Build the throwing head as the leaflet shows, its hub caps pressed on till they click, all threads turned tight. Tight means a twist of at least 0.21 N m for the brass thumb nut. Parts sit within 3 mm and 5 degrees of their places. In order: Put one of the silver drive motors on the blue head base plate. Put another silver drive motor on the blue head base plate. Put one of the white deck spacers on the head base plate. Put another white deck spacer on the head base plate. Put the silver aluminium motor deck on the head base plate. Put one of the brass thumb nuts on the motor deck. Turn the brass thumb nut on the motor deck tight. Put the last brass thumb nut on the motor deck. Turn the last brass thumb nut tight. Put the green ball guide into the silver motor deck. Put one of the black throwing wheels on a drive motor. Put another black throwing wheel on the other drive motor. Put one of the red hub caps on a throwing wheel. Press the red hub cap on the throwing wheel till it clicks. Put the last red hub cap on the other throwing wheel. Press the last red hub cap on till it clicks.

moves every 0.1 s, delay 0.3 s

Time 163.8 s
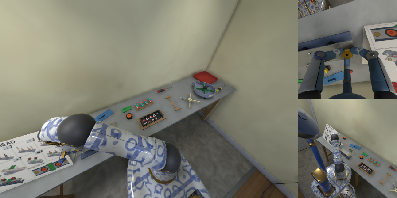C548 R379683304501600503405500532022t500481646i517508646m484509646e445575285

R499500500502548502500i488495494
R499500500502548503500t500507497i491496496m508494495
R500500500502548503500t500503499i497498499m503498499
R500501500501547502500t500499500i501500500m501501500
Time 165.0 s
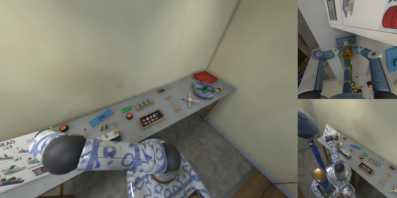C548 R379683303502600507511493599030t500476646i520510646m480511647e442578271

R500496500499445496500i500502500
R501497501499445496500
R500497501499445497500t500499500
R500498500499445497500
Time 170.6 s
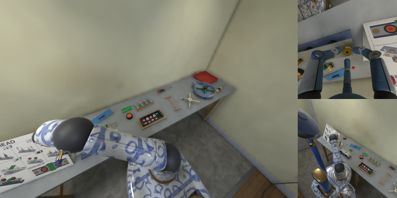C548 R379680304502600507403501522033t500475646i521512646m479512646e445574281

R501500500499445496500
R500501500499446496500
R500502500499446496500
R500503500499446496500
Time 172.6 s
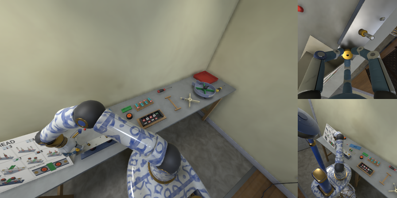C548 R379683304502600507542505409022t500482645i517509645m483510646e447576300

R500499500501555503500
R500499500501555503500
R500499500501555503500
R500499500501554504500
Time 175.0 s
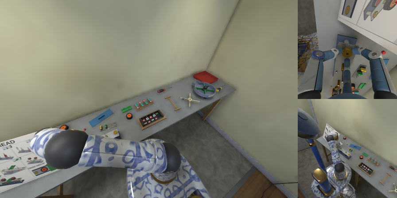C548 R379681304502600507471494596030t500477646i520512646m479511646e443576273

R500498500499446497500
R500498500499445496500i501500500e502498511
R500499500499446496500
R501500500499446497500
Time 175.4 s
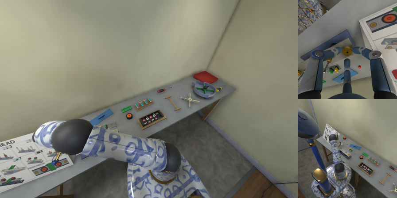C548 R379680304502600507414498552033t500475647i521512646m479512647e445574280

R501500501499445497500
R500501500499446496500
R500502500499445496500
R500502500499445497500
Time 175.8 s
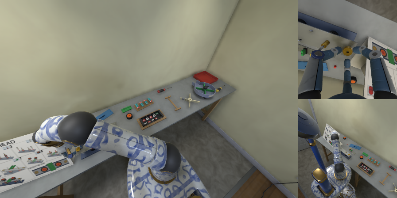C548 R379680304502600507408504461034t500475646i522512647m478512646e446573286

R501502501499446497500
R500503501499446496500
R500506500499445496500
R500507500499447497500t500502500i498499500m502499500
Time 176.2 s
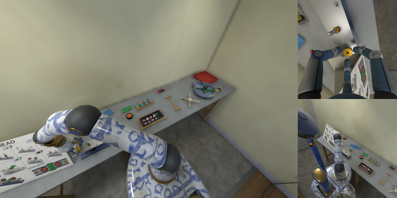C548 R379680304502600507468507406034t500475646i522512647m478513646e446574293

R501504500499455497500t500505500i496498500m504498500
R501501500499465498500i496498500m504498500
R500500500500481499500t500501499i498499499m502499499
Rt500505498i493496497m507496497
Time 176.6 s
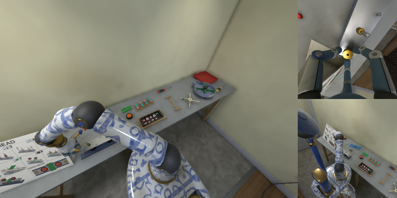C548 R379683304502600507546505411032t500476646i521512647m479512646e447576300

R500500500500499500500t500509496i488493494m512493494
Rt500508497i489494495
Rt500506498i491495496m510494496
R500499500500503500500
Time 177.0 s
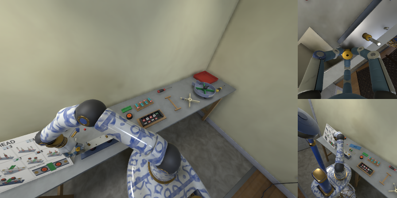C548 R379683304502600507567504425024t500480645i517510646m482510646e447577302

R500499500500515501500i491495496
R500499500500528502500t500507497i490495496m511494495e499496489
R500499500501541503500
R500500500501550503500i488495494m511493494
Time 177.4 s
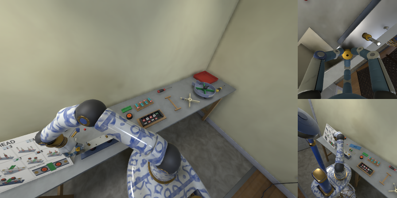C548 R379683304502600507563504423023t500481646i517509645m482510646e447577302

R500500500501555503500t500509496i487494493m513492493
R500499500501555503500t500510496i486493493
R500499500501554504500m513492493
R500500500502555504500i486494494
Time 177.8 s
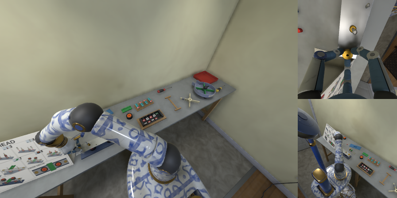C548 R379683304502600506502506400022t500481646i517509645m483510646e446576297

R499500500501555503500
R499499500501555503500
R500500500501555504500
R500500500501555504500
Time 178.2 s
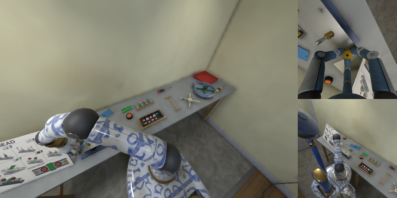C548 R379683304502600507427506432022t500481646i517509645m483510646e445575291

R499500501501555503500
R499500501502554503500
R500500500502555504500e497502480
R500500500501556504500
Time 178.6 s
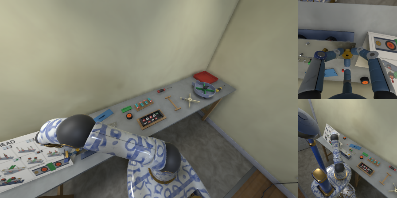C548 R379683303502600506400502498022t500481646i516509645m483510646e444575285

R500500501501555503500
R500500501502555503500t500507497i490495496m511494495
R500500500502554503500t500503499i497498499m504498499
R500500500501553504500t500499500i501500500m499500500
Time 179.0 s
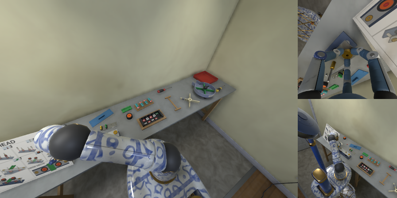C548 R379683304502600506440496580022t500481646i516509645m482510646e443576277

R500501501501545503500t500498500i501501499m499500499
R501501500501533502500t500498500i501501499m499500499
R501500499501506500500t500498500i501502500m498501500
R501499500500478498500t500498500i502502500m498501500
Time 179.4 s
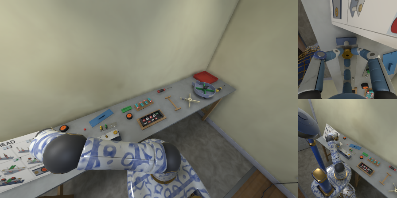C548 R379683304502600506516493599025t500480646i518509646m481511647e442578271

R500496501499459497500e502496508
R500493500499449497500
R500493500499446497500t500499500i501501500
R500495500499446497500t500498500i502501501
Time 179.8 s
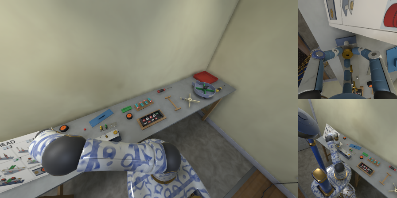C548 R379683304502600507511493599030t500477646i519511646m479512646e442579270

R500497501499444496500
R500497500499445496500
R500497500499446497500
R501498501499445497500
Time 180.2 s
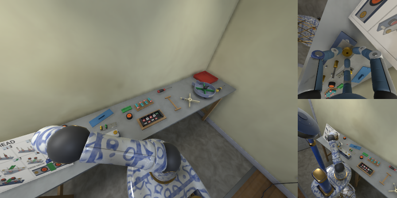C548 R379681304502600507435496575033t500476646i521512646m479512646e444575276

R501499500499445496500
R500500500499446496500
R500500501499446496500
R500500500499445496500
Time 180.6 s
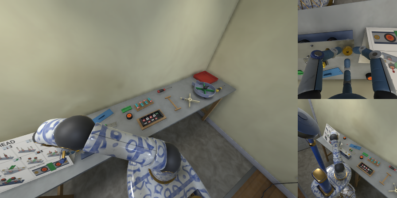C548 R379680304502600507400502502033t500475646i521513646m479512646e445573283

R500501500499445496500e502501512
R500502500499445497500
R501503500499446497500
R501504501499445496500
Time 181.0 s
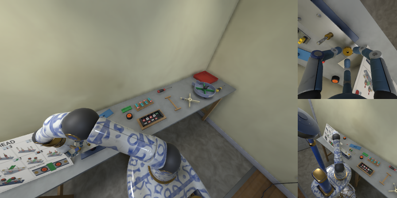C548 R379680304502600507432507427033t500475646i521513646m479512646e446573289

R500506501499445496500
R500507500499447496500t500502500i498499500m502499500
R500504500499455497500t500504500i496498500m504498500
R500501500499466498500
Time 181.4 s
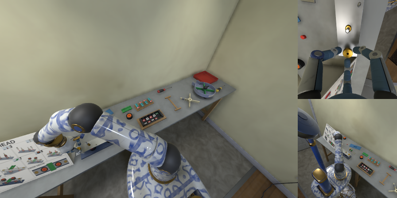C548 R379682304502600507509507401033t500475646i521513646m479512646e446575296

R501500500499480499500t500499500i500499500m501500500
Rt500502499i496497498m505498498
Rt500507497i491494495m510495495
Rt500511496i486492493m515492493
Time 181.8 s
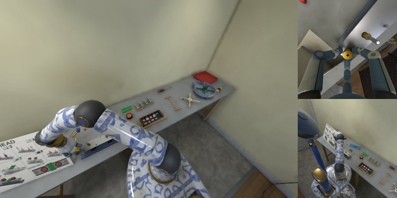C548 R379683304502600507565504424027t500478646i519511647m481510647e447577301

R500499500500503500500t500506498i491495496m510495495
R500499500501514501500
R500499500501528502500
R500499500501541503500t500504498i491496496m509494496
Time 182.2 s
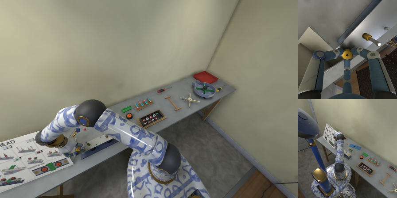C548 R379683304502600507566503425023t500481645i517509645m482509646e447577302

R500499501501550503500t500506497i489496495m509493495e497496483
R500499500501554504500t500507497i488495494m511492494
R499499500501555504500t500508497i486495494m513491494
R500499501501554504500m512491494
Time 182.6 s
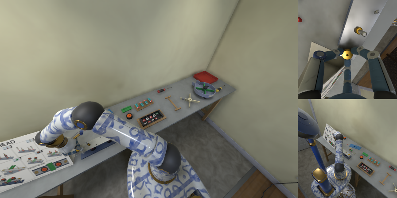C548 R379683303502600507523506403023t500481645i517509645m483511646e446576299

R500499500501555503500
R500500500501555503500
R499500500501554504500m512491493
R500500501501555504500
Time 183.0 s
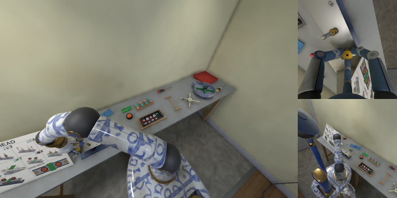C548 R379683304502600507443507418022t500481645i517509645m484510646e445575292

R500500501501555504500
R500500500501555503500
R500500500501555503500
R500500500502555503500e497504481
